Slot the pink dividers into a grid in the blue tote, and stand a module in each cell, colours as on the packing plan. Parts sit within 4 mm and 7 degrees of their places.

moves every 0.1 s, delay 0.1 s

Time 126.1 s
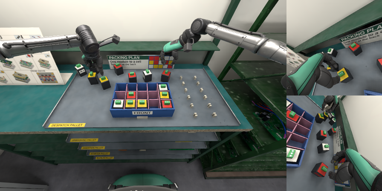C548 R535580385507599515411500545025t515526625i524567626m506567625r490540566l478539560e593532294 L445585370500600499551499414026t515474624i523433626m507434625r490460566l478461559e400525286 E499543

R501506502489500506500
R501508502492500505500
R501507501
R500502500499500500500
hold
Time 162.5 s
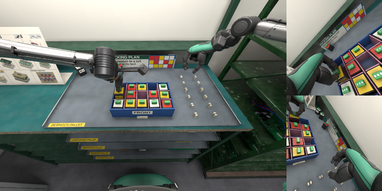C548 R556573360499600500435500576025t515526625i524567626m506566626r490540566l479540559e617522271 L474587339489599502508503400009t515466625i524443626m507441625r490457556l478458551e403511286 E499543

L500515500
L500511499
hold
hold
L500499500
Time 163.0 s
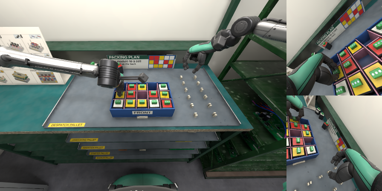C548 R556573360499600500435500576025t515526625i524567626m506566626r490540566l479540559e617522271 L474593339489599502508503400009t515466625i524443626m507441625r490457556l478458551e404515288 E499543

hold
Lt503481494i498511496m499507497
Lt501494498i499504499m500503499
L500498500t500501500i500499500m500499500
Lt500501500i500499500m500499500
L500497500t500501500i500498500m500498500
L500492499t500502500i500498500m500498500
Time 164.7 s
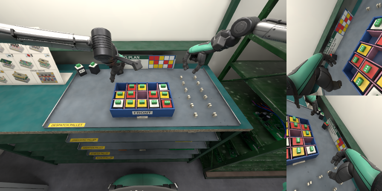C548 R556574360499600500435500576025t515526625i524567626m506566626r490540566l479540559e617522271 L469579354468594512470501405056t515489624i524417625m506417625r490459563l479461559e405508285 E499543

L492500527506523513500r500500502
L492500527507523512500
L491502527508522512500r500501501e498501499
L491502528509522512500r500501501
L491504530510522511500e495512501
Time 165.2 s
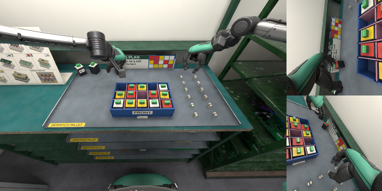C548 R556573360499600500435500576025t515526625i524567626m506566626r490540566l479540559e617522271 L465579369457582538434500425057t515489624i524417625m506417625r490459566l479461559e405509286 E499543

L491511534509519508500e495523505
L492518538507515505500e502524510
L495523536504509503500e513518514
L499524531
L501518524
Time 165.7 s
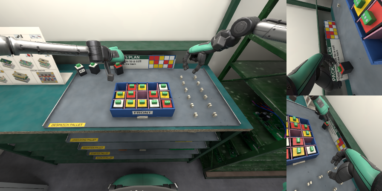C548 R556574360500600500435500576025t515526625i524567626m506566626r490540566l479540559e617522271 L462586388461571558416499445057t515489624i524417626m506417625r490460566l479461559e406517289 E499543

L500514516
L500507508
hold
L500500500
hold
hold
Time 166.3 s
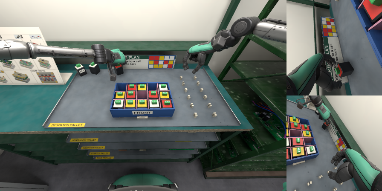C548 R556574360499600500435500576025t515526625i524567626m506566626r490540566l479540559e617522271 L462592394461571559416499445057t515489624i524417626m506417625r490460566l479461559e411521293 E499543

hold
L500504505
L500508511501499500500
L501512514
L501512515
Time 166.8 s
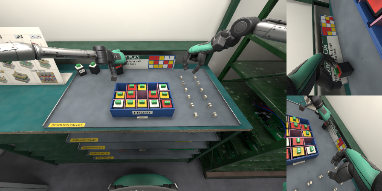C548 R556574360499600500435500576025t515526625i524567626m506566626r490540566l479540559e617522271 L461594397460571559417500444057t515489624i524417626m506417625r490460566l479461559e413523295 E499543

L500513511500499500500
L500513507t500497500i500503500m500503500
L500513503t500495500i500505500m500505500
L500510501t500495500m500505500
Lt500495500i500505500m500505500
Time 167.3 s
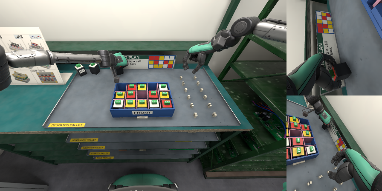C548 R556574360499600500435500576025t515526625i524567626m506566626r490540566l479540559e617522271 L462601402460571558418500443050t515486624i524421626m506421625r490460566l479461559e418528297 E499543

Lt500496500i500505500m500505500
Lt500496500i500505500m500505500
Lt500501500i500501500m500501500
Lt501491499i500504499m500503499r500500499l500499499
Lt501482497i499507499m500507498r500500497l501500498
L500500500t502476495i499511498m500510497l501500497
Lm500510497r500500497l501499497
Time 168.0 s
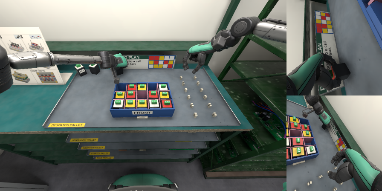C548 R556574360499600500435500576025t515526625i524567626m506566626r490540566l479540559e617522271 L462602402460571558417500444042t515482624i524425625m506425625r490460565l479461559e418530297 E499543

Lt502477494i499513497m500513496r500500497l501500497
L500500499r500500497l501500498
L500498496r500500497l500500498
L500495491m499512497r500500497l500500498
L501495483
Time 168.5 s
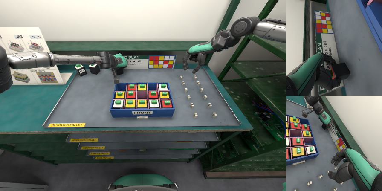C548 R556574360499600500435500576025t515526625i524567626m506566626r490540566l479540559e617522271 L461602401460571558417500444041t515481624i524426625m507426625r490460560l479461554e417529297 E499543

L501497476r500499498l500499498e482496491
L501498475e483496491
L500499478e485499492
L500501485r499499499l500499499e490500494
L500505491500500500500e495502497
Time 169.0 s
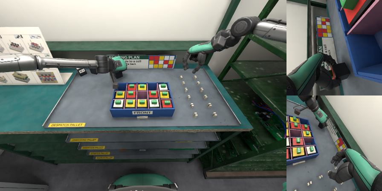C548 R556573360499600500435500576025t515526625i524567626m506566626r490540566l479540559e617522271 L462600390460571558417500444041t516481624i524426625m506426625r491459558l479460552e409528293 E499543

hold
Lt501476495r500499499l500499499
hold
hold
Lt501488498i499506499m500506498
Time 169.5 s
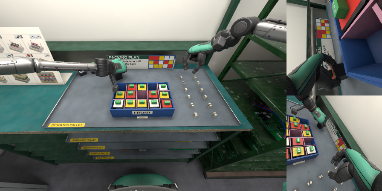C548 R556574360499600500435500576025t515526625i524567626m506566626r490540566l479540559e617522271 L462602388460571559417500444041t515481624i524426625m506426625r490458556l478458551e408529292 E499543

L499499500t500500499i500500501m500501500r500501501l500501501
Lt500501500i500499500m500499500
L500498500t500501500i500498500m500498500
L500491500t500501500i500498499m500498500
L500484499t500502500i500497500m500497500
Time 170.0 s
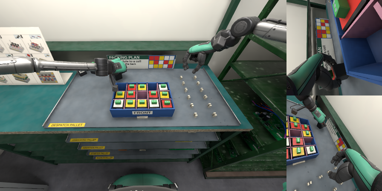C548 R556574360499600500435500576025t515526625i524567626m506566626r490540566l479540559e617522271 L462601388460571558417500444045t515484624i524424625m506424625r490459557l478459552e408528292 E499543

L500479499t500506500i500494500m500494500r500500502l501501502
L500477499t500497500i500503500m500503500r500501509l501502508
L500473500499499500500t500490500i500510500m500511500
L500471500498495499500t500487500i500512500
L501475501495487496500t500497500i500501500m500501500e510483503
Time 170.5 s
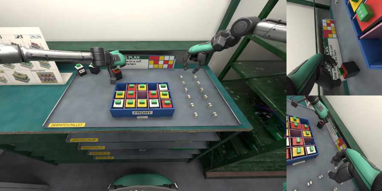C548 R556574360499600500435500576025t515526625i524567626m506566626r490540566l479540559e617522271 L462589388459571557418500442038t515481624i524427625m506428626r490460565l479461559e407522291 E499543

L502481502492479493500t500494499i499502500m500502499r500500499l500500499e517486507
L501488504491474490500t500498500i500503500m500502500r500499500l501500500e520491509
L500494504492472489500t500497500i500505500r500499500
L500497504493472488500t500501500i500501500m500501500r500500501l500500501
L499498503493472488500t500495499i500503499m500503499r500500499l500500499
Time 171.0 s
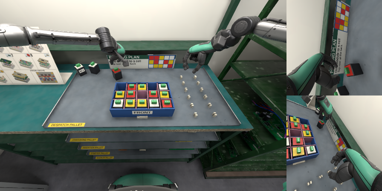C549 R556573360499600500435500576025t515526625i524567626m506566626r490540566l479540559e617522271 L462582389454584528448500414027t515475624i524433625m506432626r490459566l479461559e414516294 E499543

L498499503495471487500t499500500i500501500m500501500r500501500l499500500
L498498503497471486500t500496499i500503499m500503499r500500499l500500499
L498499502498472486500t501493499i499504500m500504499r500500497l500499498e514503506
L498498502499472486500t500500501i500499500m500499500r500500501l501500501
L498498502501472486500m500498501
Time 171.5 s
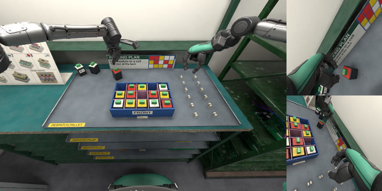C548 R556574360499600500435500576025t515526625i524567626m506566626r490540566l479540559e617522271 L461583389469595501498500400018t516469623i523436625m506436624r490460564l478460558e423519298 E499543

L497500501502472486500r500500502l500500501
L497499501504472487500t500502500l500500501e505502502
L497500500505472488500
L498505500505477490500
L498509500504483492500
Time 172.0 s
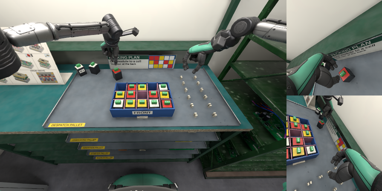C548 R556574360499600500435500576025t515526625i524567626m506566626r490540566l479540559e617522271 L461583389494600497547500412025t515473624i524433625m506433625r490460566l479461560e426521299 E499543

L499507499502491496500
L499502500501497499500
hold
L500500500500500500500
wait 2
L500507500
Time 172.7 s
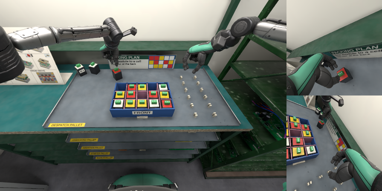C548 R556574360499600500435500576025t515526625i524567626m506566626r490540566l479540559e617522271 L461585390500600499557499418025t515473624i524433625m506433625r490460566l479461560e426523300 E499543

L499515500
L499519500e502505501
L499518501501500500500t500497500i500502500m500503500
L500515500t500495500i500504500m500505500
L500512499m500505500
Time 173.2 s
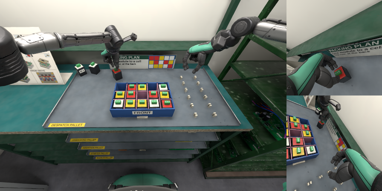C548 R556574360499600500435500576025t515526625i524567626m506566626r490540566l479540559e617522271 L461592390500600500557500418024t515473624i524434625m506434625r490460566l479461560e427525300 E499543

L500506499t500496500i500504500m500505500
Lt500496500i500504500m500505500
Lt500496500i500504500m500503500
Lt500496500i500504500m500500499
L500500500t500501500m500499499
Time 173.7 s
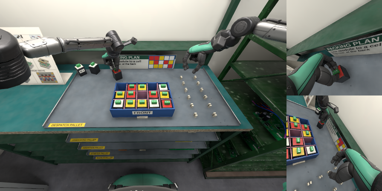C548 R556574360499600500435500576025t515526625i524567626m506566626r490540566l479540559e617522271 L460595390500600500557500418012t515467625i524440625m506440626r490460566l479461560e427527300 E499543

L500499500t500492498i499503499m500506498r500500499l500500499
L500496500t501484494i498507497m499511496r500500497l500500497
L500493500t503477491i498510496m499513495l501500497
L500488500m499511495r500500497
L500486499t502478491i499510496r500500497l501499497
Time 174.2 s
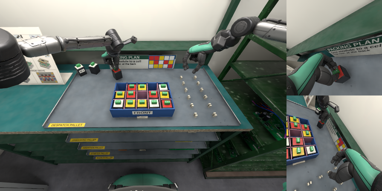C548 R556574360499600500435500576025t515526625i524567626m506566626r490540566l479540559e617522271 L460594390500600500557500418009t515465624i523441625m506442625r490460563l479461557e427526300 E499543

L500489499m500511495
Lr500500497
Lr500500497l500500498
hold
L501497500r500499497l500500498
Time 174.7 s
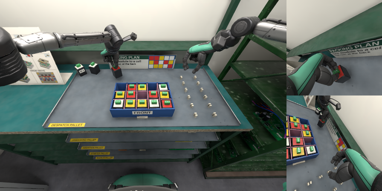C548 R556574360499600500435500576025t515526625i524567626m506566626r490540566l479540559e617522271 L460591390500600500557500418009t516465624i524441625m507441625r491460559l479460554e426525300 E499543

L501487499
L500475499500501500500
L500462498t502479492r499499499l500499499e497481496
L501455493500503500500
L506458479500510500500
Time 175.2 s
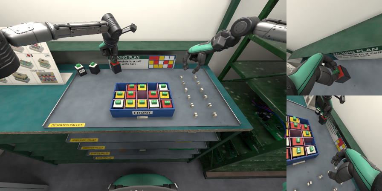C548 R556574360499600500435500576025t515526625i524567626m506566626r490540566l479540559e617522271 L461579389500600500556500417009t516465624i524441625m507441625r490459557l479459552e426521299 E499543

L512469464500517501500r500499499l500499499
L515483454500522501500e463485479
L517494449500524501500e464490478
L517500447500525501500e465495477
L517501450500524500500
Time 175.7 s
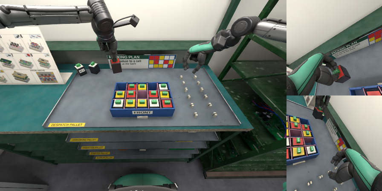C549 R556573360499600500435500576025t515526625i524567626m506566626r490540566l479540559e617522271 L468568369499600501525502403009t516465624i524441625m507441625r490458556l478458551e410512290 E499543

L514509458500520500500
L510517469500515500500
L506521483499509500500
L503519493499504500500
L501511498
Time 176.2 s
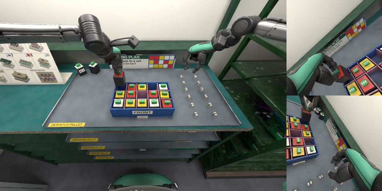C549 R556573360499600500435500576025t515526625i524567626m506566626r490540566l479540559e617522271 L473574353499600502498502400009t516465624i524441625m507441625r490458556l478458551e399514283 E499543

hold
hold
hold
hold
L500500500m499512494r500499500
hold
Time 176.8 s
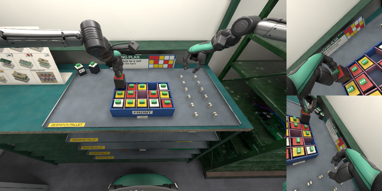C549 R556573360499600500435500576025t515526625i524567626m506566626r490540566l479540559e617522271 L473576352499600502497502400009t516465624i524441625m507441625r490458556l478458551e399515284 E499543

hold
L500503500500499500500
L500507500500498501500
L500510500e504499503
L500512500
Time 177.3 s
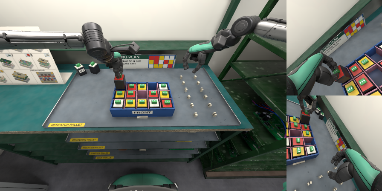C549 R556573360499600500435500576025t515526625i524567626m506566626r490540566l479540559e617522271 L473578352498600502499502400009t516465624i524441625m507441625r490457556l478458551e400516284 E499543

L500517500
L500523499
L500524499
L500522499
L500517499
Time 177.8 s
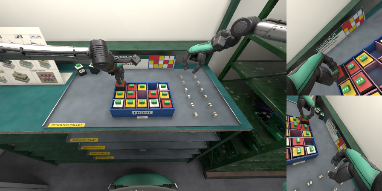C548 R556574360499600500435500576025t515526625i524567626m506566626r490540566l479540559e617522271 L473588352498600502499502400009t516465624i524441625m507441625r490457556l478458551e401519286 E499543

L500511499
L500505499
hold
hold
hold
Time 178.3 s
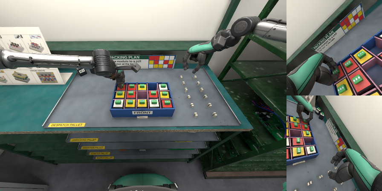C548 R556573360499600500435500576025t515526625i524567626m506566626r490540566l479540559e617522271 L473594352498600502499502400009t516465624i524441625m507441625r490457556l478458551e401522287 E499543

Lt501484495i498507498m499510496
L500499500t500494499i499502500m499503499
Lt500501500i500499500m500499500
L499498500t500501500m500499500
L499492500t500502499i501498499m500498499
L500485500t500502500i500498500m500498500e498491497
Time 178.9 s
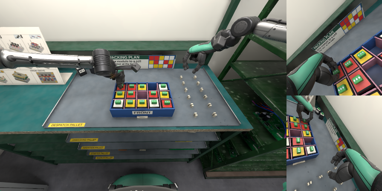C548 R556574360499600500435500576025t515526625i524567626m506566626r490540566l479540559e617522271 L473593352498600502499502400013t516467625i524440625m507440626r490457556l478458551e401522287 E499543

L500476499t500505500i500494500m500494500r500501501l500501501e500487497
L497471500500499500500t500506500m500494500r500500503l500500503e497488495
L484470506501495498500t500504500r500501504l500501504e489491488
L469475513502491495500r500500505l501503504e484495484
L457486518503488494500r500502505l501502505
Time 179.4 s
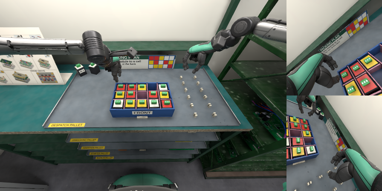C548 R556574360499600500435500576025t515526625i524567626m506566626r490540566l479540559e616522271 L469580354500600503504503400024t515473624i524434625m507433625r490458559l478459554e398517284 E499543

L451494521505486494500r500500503
L449501520505485494500
L450500521505485494500r500500502l500500502
L451499521506485494500e486506485
L450499521506485495500e490505487
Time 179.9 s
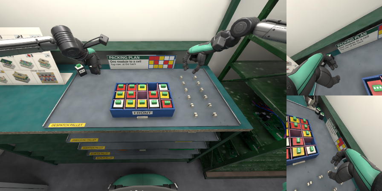C548 R556574360499600500435500576025t515526625i524567626m506566626r490540566l479540559e617522271 L444578365509599512530509405025t515473624i524433625m507433625r490459564l479461559e389521274 E499543

L450499520506485495500r500501501e491505488
L450500520507485496500
L450500520507485496500r500501501
L450500520507486496500
L452500521507486497500
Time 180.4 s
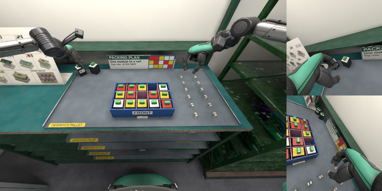C548 R556574360499600500435500576025t515526625i524567626m506566626r490540566l479540559e617522271 L417578377512596526555515418025t515473624i524433625m507433625r490460566l479461560e384524269 E499543

L455502522507487498500e502503504
L466507524506490498500e507503512
L478512525504493499500e511504517
L490514522
L497512516
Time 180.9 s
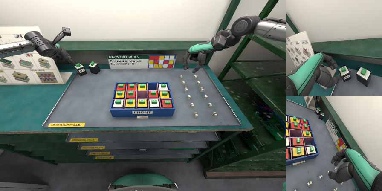C549 R556573360499600500435500576025t515526625i524567626m506566626r490540566l479540559e617522271 L399582389510592537570520431025t515473624i524433625m507433625r490460566l479461560e386526272 E499543

L501507509
hold
hold
hold
hold
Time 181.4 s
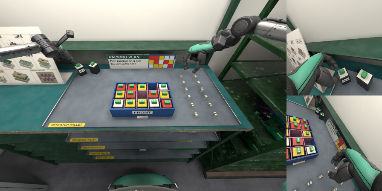C548 R556573360499600500435500576025t515526625i524567626m506566626r490540566l479540559e617522271 L399584392510592537570521431025t515473624i524433625m507433625r490460566l479461560e389527276 E499543

L500504505
L500508511501500500500
L501512514
L501512515
L501513512
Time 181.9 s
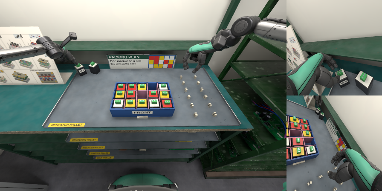C549 R556573360499600500435500576025t515526625i524567626m506566626r490540566l479540559e617522271 L399588397510592538569521431025t515473624i524433625m507433625r490460566l479461560e392529279 E499543

L501513507t500497500i500501500m499503500
L500513502t500495500i500503500m499505500
L500510501
L500506500t499496500i500504500m500505500
Lt499496500i500504500m500505500
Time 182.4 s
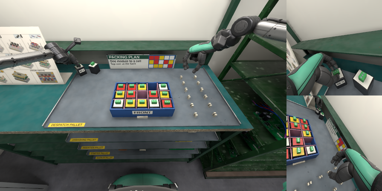C549 R556573360499600500435500576025t515526625i524567626m506566626r490540566l479540559e617522271 L399594400510592538569521431017t516469624i524436625m506437625r490460566l479461560e396532283 E499543

Lt500496500m500505500
Lt500496500i499504500m500499500
Lt500496499i499501500m500502499
Lt501488496i499505499m500506497r500499498l500500498
L500498500t502481492i498509497m500512495r500500497l501500497
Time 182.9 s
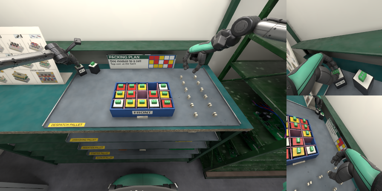C548 R556573360499600500435500576025t515526625i524567626m506566626r490540566l479540559e617522271 L399594400510592538570521431012t515465625i524439625m506439626r490460566l479461560e396533283 E499543

L500496500t503479491i498510496m499512494
L500493500t502479492i498511496m499513495r500500497l501499497
L500491499m499512495r500500497
L500493499l500500498
L500496500r499500497l500500498
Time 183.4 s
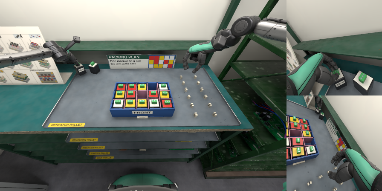C549 R556573360499600500435500576025t515526625i524567626m506566626r490540566l479540559e617522271 L399592399510592538570521431008t515464624i523441625m506441626r491460561l479460555e395532283 E499543

L500498500t502479492i499506498m499513494l500500498
hold
L500497499t501479492r500499498l500499498
L500489495e496492496
L500480488e490488490
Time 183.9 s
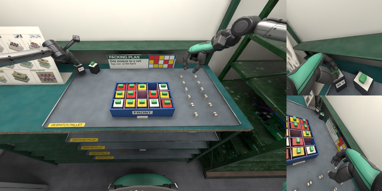C549 R556573360499600500435500576025t515526625i524567626m506566626r490540566l479540559e617522271 L399591399510592538570521431006t516463624i523443624m505441626r490459558l478460553e395531282 E499543

L500472476t500480492r500499498l500499499e481487479
L500467465e474487467
L500464458e473488462
L503464456t499480492r500498499
L512467457500503499500
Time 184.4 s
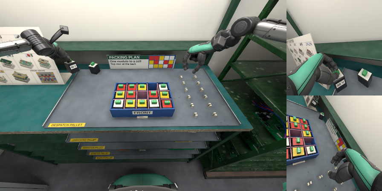C548 R556574360499600500435500576025t515526625i524567626m506566626r490540566l479540559e617522271 L399576384510592539570522432006t516463624i523442624m505441626r490458556l478458551e385526270 E499543

L523474460499506499500
L537484468500509500500
L548492476500512500500
L553498481500513500500
Re501500500 L553500482500513500500e502496503
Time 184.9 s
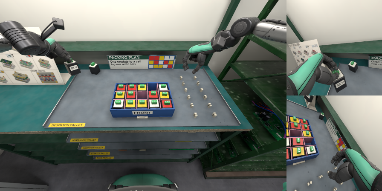C548 R556574360499600500435500576025t515526625i524567626m506566626r490540566l479540559e617522271 L416566367515591538559522423006t515463624i523443624m505441626r490457556l478458551e378525257 E499543

L553500482500513500500e504495506
L553499482500513500500t498480492m500514493e504495508
L553500482500513500500e505496510
L553499482500513499500e507495513
L553500482500513499500e508496515
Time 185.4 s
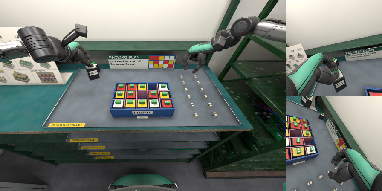C548 R556573360499600500435500576025t515526625i524567626m506566626r490540566l479540559e617522271 L444566358523591534540523411006t515463624i523443624m504441626r490457556l478458551e380523260 E499543

L553499483500513499500e510494517
L553500482500513500500e511494519
L552499482501513500500e514492520
L552499483501513499500
L552499483500513499500
